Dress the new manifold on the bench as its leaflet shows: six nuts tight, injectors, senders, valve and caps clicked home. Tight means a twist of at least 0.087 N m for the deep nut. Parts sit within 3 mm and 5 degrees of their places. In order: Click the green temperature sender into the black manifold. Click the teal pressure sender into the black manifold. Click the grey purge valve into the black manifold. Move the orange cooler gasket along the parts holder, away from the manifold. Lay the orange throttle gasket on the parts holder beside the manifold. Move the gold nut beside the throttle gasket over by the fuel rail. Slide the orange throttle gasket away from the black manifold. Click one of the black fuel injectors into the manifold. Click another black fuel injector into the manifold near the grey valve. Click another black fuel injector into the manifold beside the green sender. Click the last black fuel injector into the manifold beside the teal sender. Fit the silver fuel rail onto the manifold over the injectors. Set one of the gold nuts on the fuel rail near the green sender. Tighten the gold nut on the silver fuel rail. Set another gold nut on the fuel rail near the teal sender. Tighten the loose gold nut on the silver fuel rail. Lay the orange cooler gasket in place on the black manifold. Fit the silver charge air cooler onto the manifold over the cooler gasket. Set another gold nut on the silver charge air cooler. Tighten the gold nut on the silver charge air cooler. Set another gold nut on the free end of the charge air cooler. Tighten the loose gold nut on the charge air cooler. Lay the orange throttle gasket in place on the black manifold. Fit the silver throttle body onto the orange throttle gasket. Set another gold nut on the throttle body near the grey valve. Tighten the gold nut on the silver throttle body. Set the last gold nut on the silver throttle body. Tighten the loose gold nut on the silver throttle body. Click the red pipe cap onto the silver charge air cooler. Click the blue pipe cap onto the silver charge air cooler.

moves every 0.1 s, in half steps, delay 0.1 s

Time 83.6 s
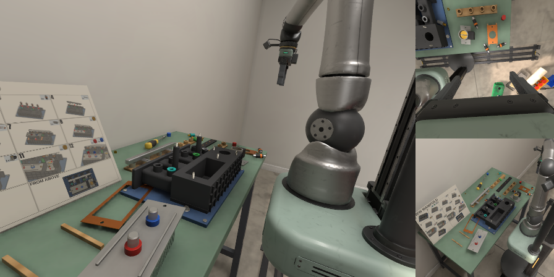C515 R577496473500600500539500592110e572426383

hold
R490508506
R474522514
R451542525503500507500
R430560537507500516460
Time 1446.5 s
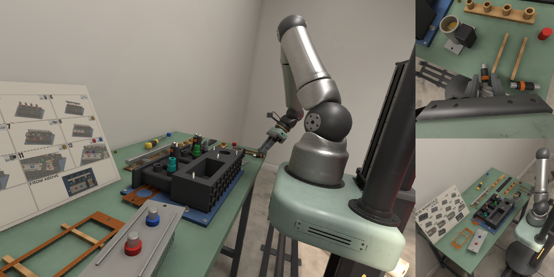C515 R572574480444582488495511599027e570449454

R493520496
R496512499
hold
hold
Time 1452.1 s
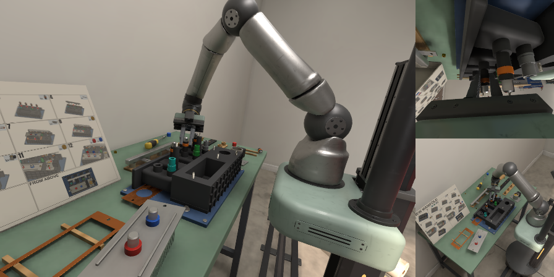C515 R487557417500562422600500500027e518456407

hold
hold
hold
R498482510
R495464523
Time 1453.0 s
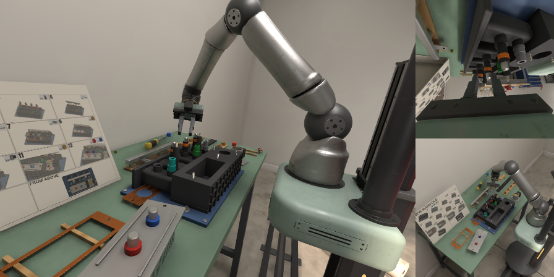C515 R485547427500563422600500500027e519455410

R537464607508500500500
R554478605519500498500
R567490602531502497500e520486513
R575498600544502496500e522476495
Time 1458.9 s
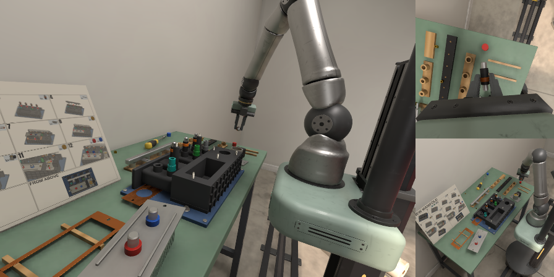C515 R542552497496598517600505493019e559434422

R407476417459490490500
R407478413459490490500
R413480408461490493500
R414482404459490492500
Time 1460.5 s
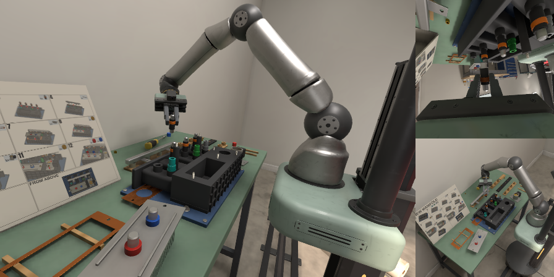C515 R474537411524548415597498526019e523456424

R474530393488500499500e468518468
R497548399496500501500e478508462
R518552424
R528542459
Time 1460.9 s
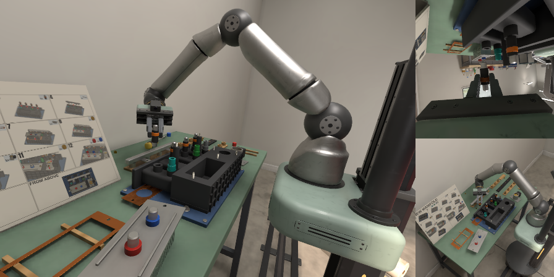C515 R468544387525537411596500527019e516461418

R524526485
R512512494
R502502500500500500500
R500500502
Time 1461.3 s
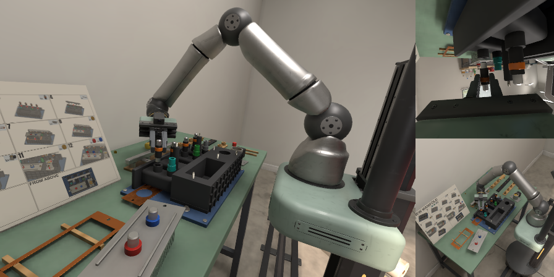C515 R472550381524537410597500526019e516461416

hold
R500504500
R500512500498500500500
R500516500
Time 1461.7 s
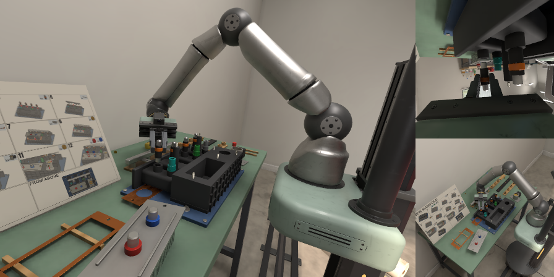C515 R472551382524537410597500526019e516461416

R500518500498500500500
R502518500
R500520500
R500518498
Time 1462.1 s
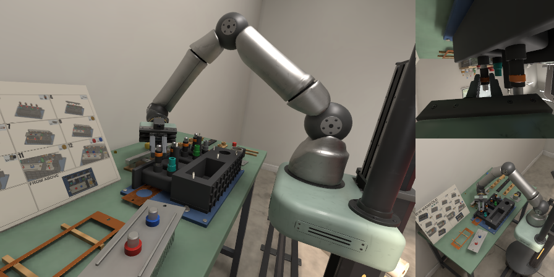C515 R473555382524536410596500526019e514464417

R501518496
R501520496
hold
R500512498
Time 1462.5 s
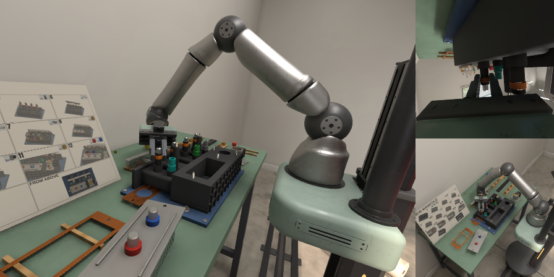C515 R473556381525534409596501526019e513466418

R500502502
R500498502
hold
hold
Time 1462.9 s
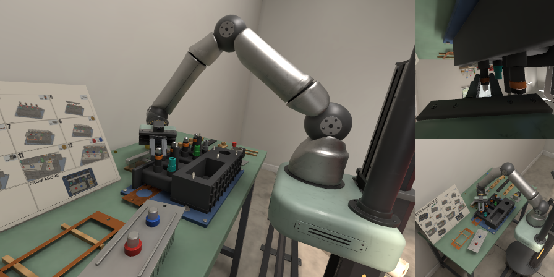C515 R473556381525535410596500526019e513465418

R500498502500500500510
R500498502500500500508
hold
hold
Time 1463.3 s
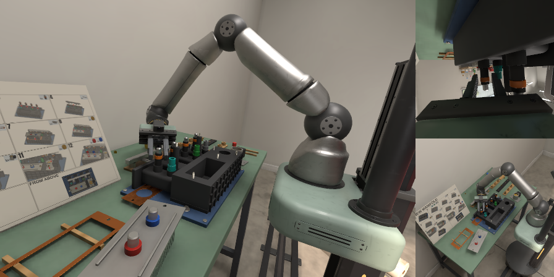C515 R473556382525536410596500526027e513465418

hold
hold
R497484512
R492468525504502499500
R487466546517504496500
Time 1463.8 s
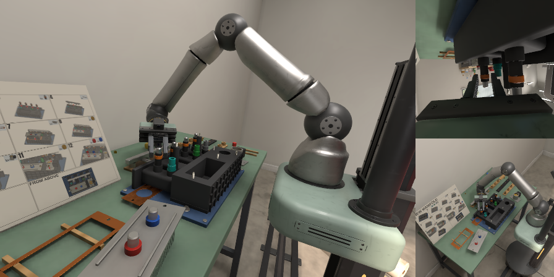C515 R472553383524536410597500526027e514464418

R481476563532508493503
R475490582554514490500
R471502598568520489500
R467512607574526491500
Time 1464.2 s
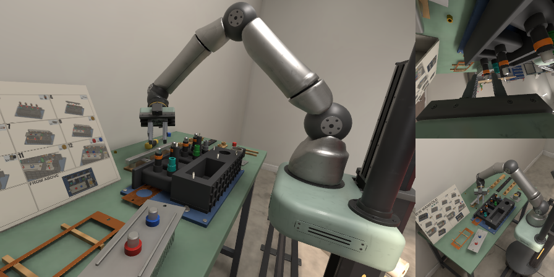C515 R468549399520561423598487516030e519458415

R463522615578530493500
R463528615579534498500
R466534611575536503500
R470542602568534508500
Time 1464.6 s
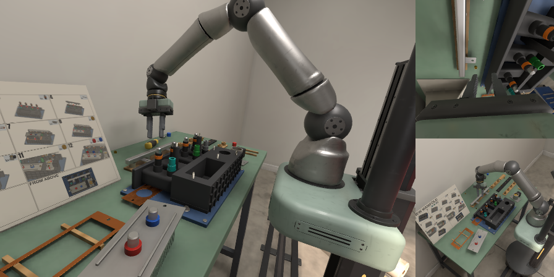C515 R460554423510593465597483483030e521453406

R474546584557530509500
R483546556537520507500
R491540529519510505500e478520479
R497526512508504502500
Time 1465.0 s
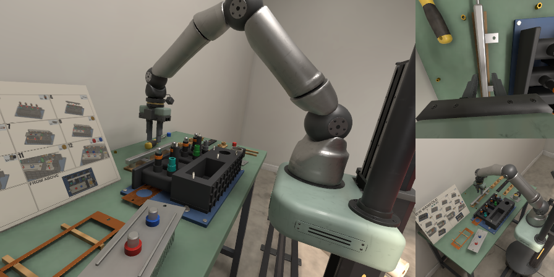C515 R455563439501600498592498462030e518454398

hold
hold
R500500500
R500502500
R500514498
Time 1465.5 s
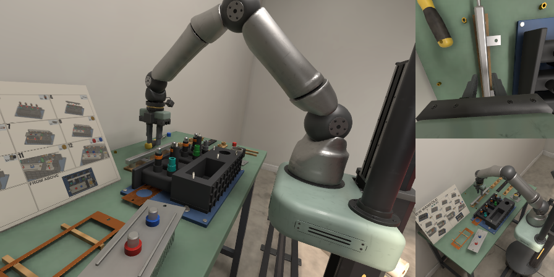C515 R455565440501600500592499461030e516456396

R500526498
R500532498
R500534498
R500530500502500500500
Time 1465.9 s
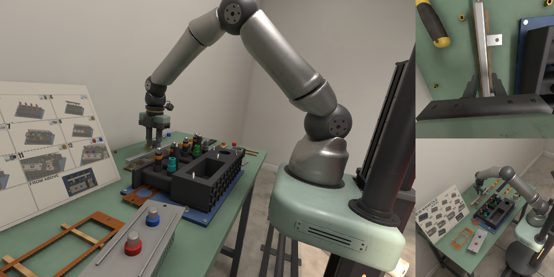C515 R455570439501600500592499461030e514458397

R500524500
hold
R502504500
hold
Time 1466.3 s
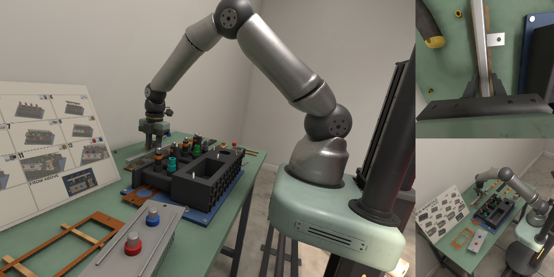C515 R455575439501600501592500461030e512460397

R500500500500500500470
hold
hold
hold
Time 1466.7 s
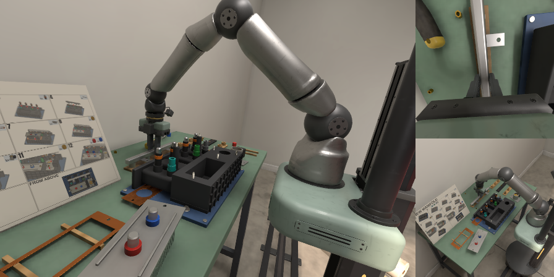C515 R455575439501600501592500461019e512460397

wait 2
R503476497
R509448490
R525424473
R539412456
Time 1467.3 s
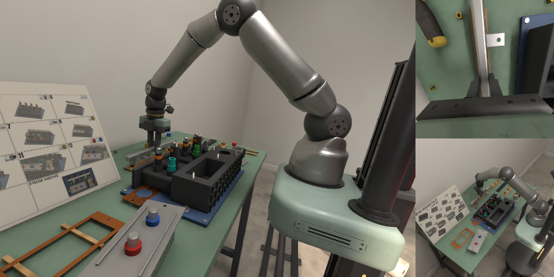C515 R456570438501600501592500461019e515457396

R550412444
R555420441
R560428436
R563434433
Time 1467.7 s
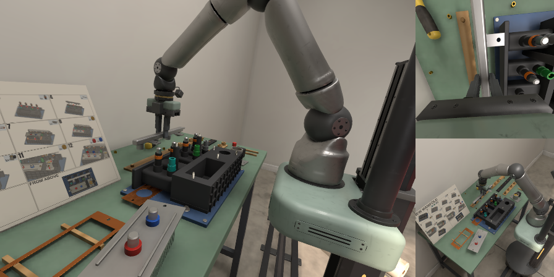C515 R466552427500600501592500461019e531443388

R564444429
R562460430
R547488447
R528510469
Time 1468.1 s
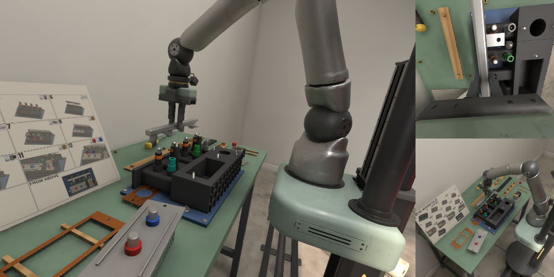C515 R480540412500600501592500461019e550432384

R511512488
hold
R500498500
hold
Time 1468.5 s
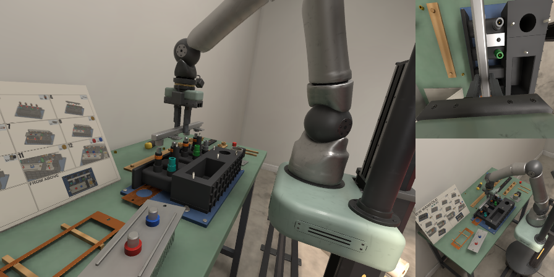C515 R484542408501600501592500461019e553431384

R500500500
R500506500
R500514500500500502500
R500518500
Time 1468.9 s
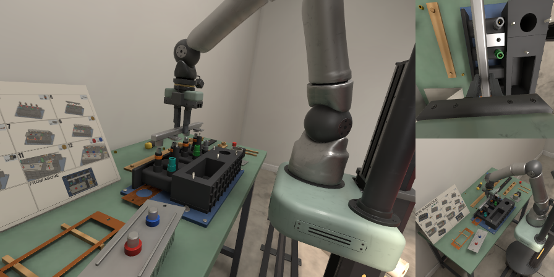C515 R484543408501600501592500461019e552431384

R500518500
R500516500
R500514500
hold
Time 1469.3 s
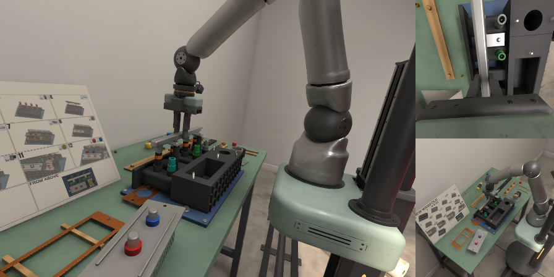C515 R484547408500600500592500461019e550432383

hold
R500504500500500500510
R500504500500500500506
hold
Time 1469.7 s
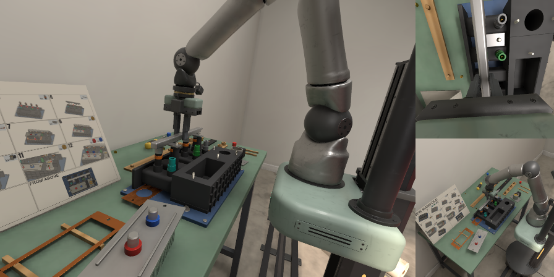C515 R484548408500600500592500461030e549432383

hold
hold
hold
R500478500
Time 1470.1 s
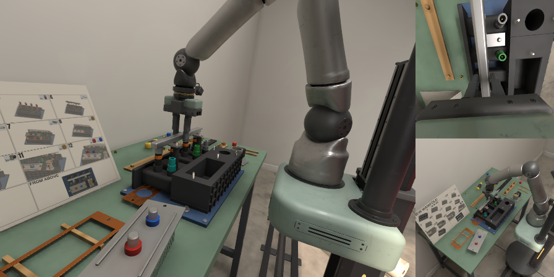C515 R484549408500600500592500461025e549433383

R496456499
R484448498
R468456497500496500492
R449486496500480500500
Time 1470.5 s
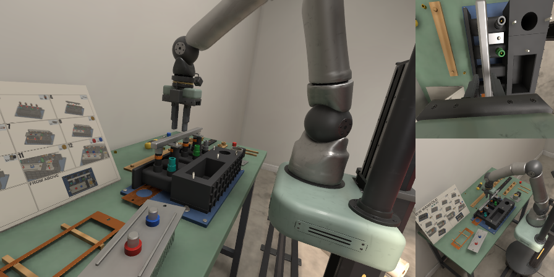C515 R481540408500600500592500461025e553431384

R439520496500462500500
R433548495500438500500
R433562495498420500500
R435574495498414501500
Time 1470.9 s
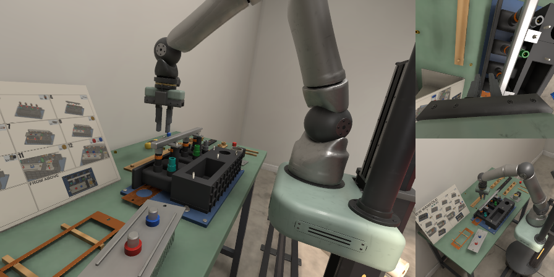C515 R468545407500600500600500497017e542436383

R441580497500416502500
R456576496500428502500
R466570496500444502500
R480560499500468502500
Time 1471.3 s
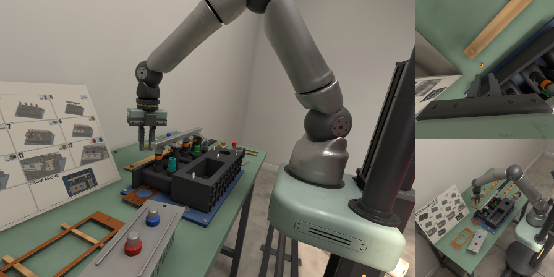C515 R456562406500600499585500552017e526446387

R490550500
R496528499
hold
hold
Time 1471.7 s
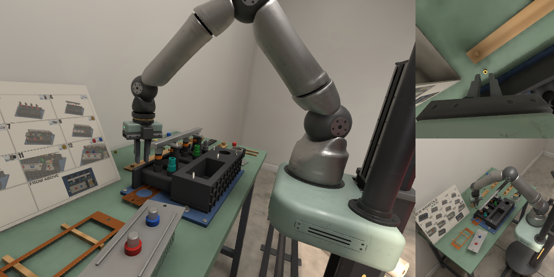C515 R454571406500600499580501559017e520452389

R500500500
R500502500
R500514500
R502526500
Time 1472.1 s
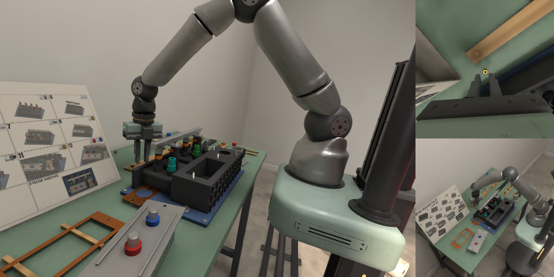C515 R454571406500600499581501559017e520452389

R502534500
R502534500
R500530500502500499500
R500522500
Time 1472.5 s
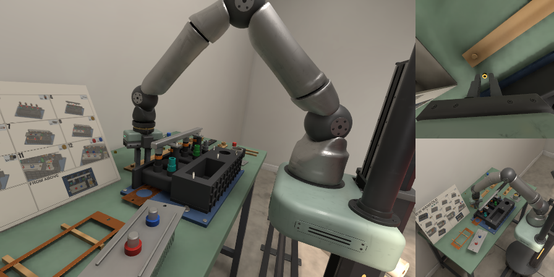C515 R455578406500600499581500559017e517455389

R500512498500500500500
R500504500
hold
R500500500500500500482
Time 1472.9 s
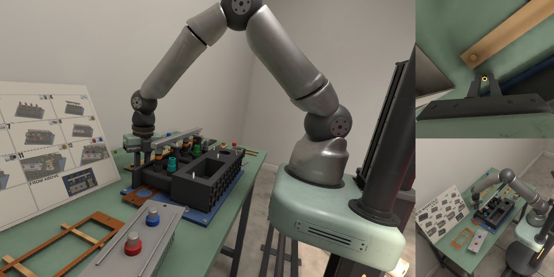C515 R455581406500600500580500559017e515457389

hold
hold
hold
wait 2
R500476500
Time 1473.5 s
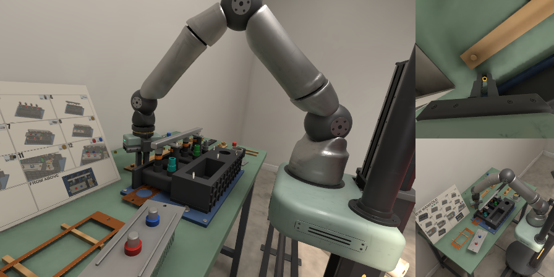C515 R455581406500600500580500559009e515457389

R504450501
R517428506500496500500
R526420510500488500500
R532426512500464500500
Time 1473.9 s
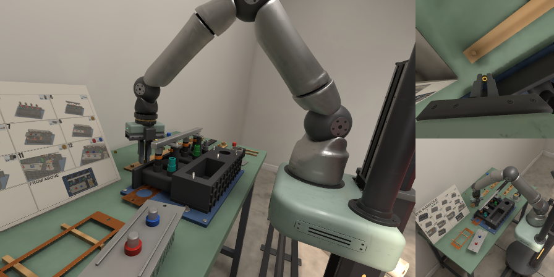C515 R457569407500600500579500561009e521451389

R530438513500438498500e550460516
R529446515500422498500e545466519
R529448515500416498500
R529450517500414500500
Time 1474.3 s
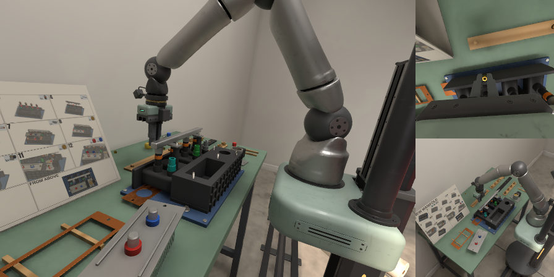C515 R464555410500600500541500591009e532442392

R529452517500414500500
R528456519500414500500
R528458521500414498500
R529460523500414498500
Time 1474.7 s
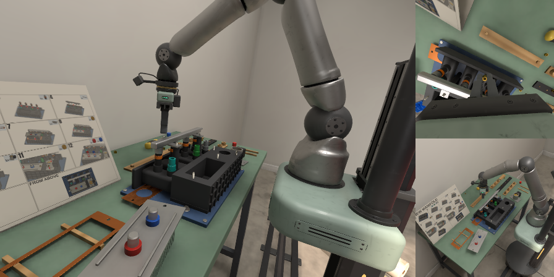C515 R470545414500600500477500597009e542436398

R533462524500414500500
R538464523500414500500
R544470525502416499500
R552480524502420499500
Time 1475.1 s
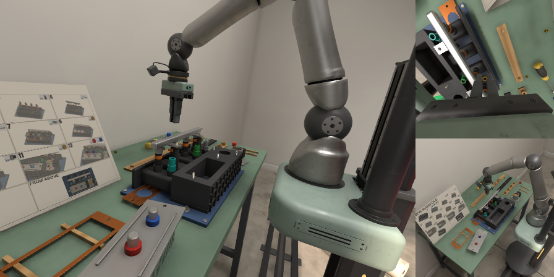C515 R478536419500600501423500564009e552431401

R561490520500430500500
R571508514500452500500
R572526507500476498500
R557536501
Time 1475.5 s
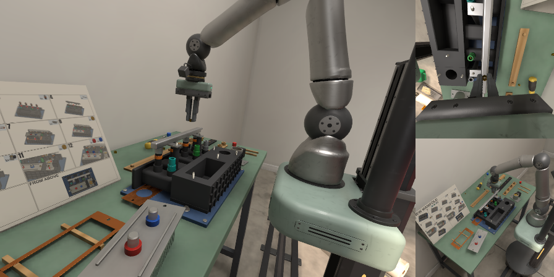C515 R492536423500600501403499525009e563428400

R535536498
R517522498500500500500
R504508499
hold
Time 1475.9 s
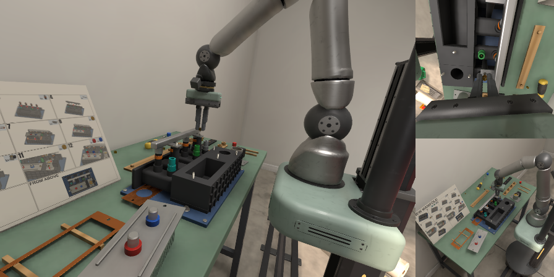C515 R499542423500600501403500523009e566427400

hold
R500508500
R500514500
R498516501
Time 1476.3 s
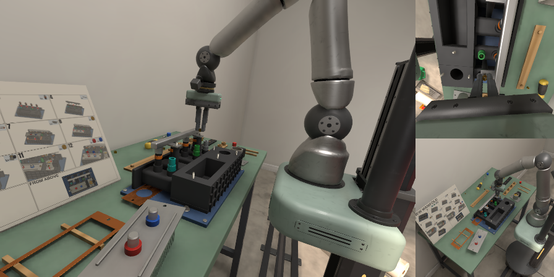C515 R499543423500600501403500523009e565427400

R498514501
R500508500
hold
R498502500500500500500
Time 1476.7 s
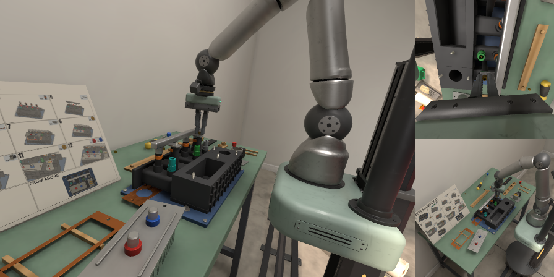C515 R499546423500600501403500523009e564428401

hold
R498502500500506500500
R498502500500538500500
R498502500500576500500
R498502500500602500500
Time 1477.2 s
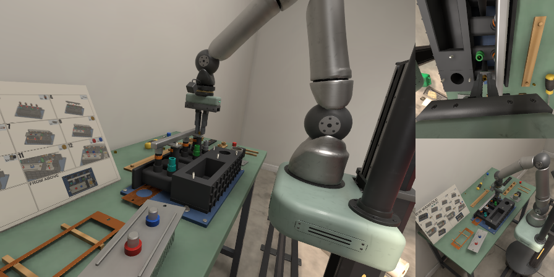C515 R499546423501600501409500542009e563428401

R498502500500612500500
R498502500500616500500
R498502501500618500500
R498502501500618500500
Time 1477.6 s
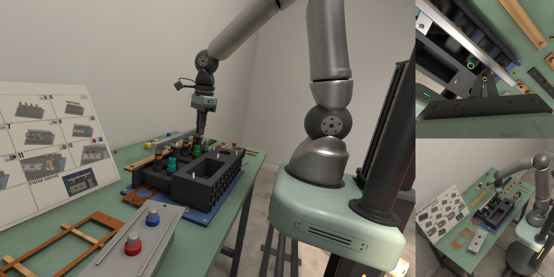C515 R499546423501600500470500595009e563428400

R498502501500618502500
R498502501500618502500
R498502501500618500500
R498502501500618500500
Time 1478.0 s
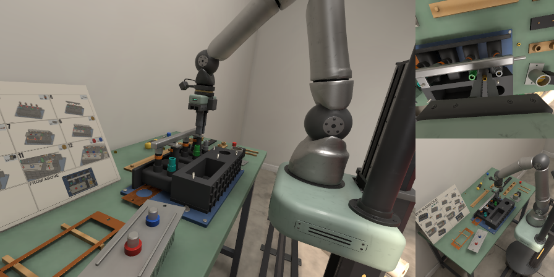C515 R499546423501600499555500584009e562428398

R498502501500618500500
R500502502500618500500
R500502502500618502500
R500502502500618500500
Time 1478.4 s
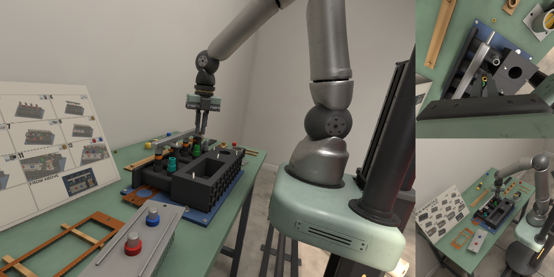C515 R499546423500600499599500511009e562428397

R500502502500620500500
R500502502500618500500
R500502502500618500500
R500502502500618500500
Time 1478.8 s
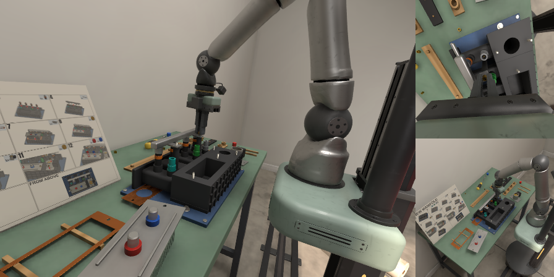C515 R499546423499600499571500430009e562428396

R500502502500614500500
R500502502500598500500
R500502500500578500510
R500502500500544500506
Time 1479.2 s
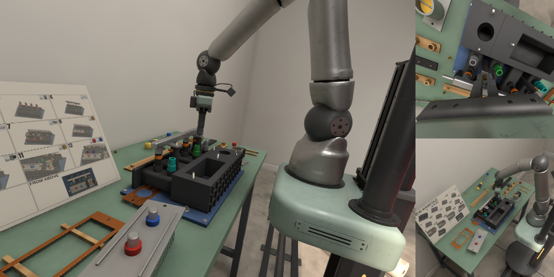C515 R498546423499600500500500400011e561428394

R500502500500508500500
R500500500500466500500
R500500500500428500500
R500500502500404500500
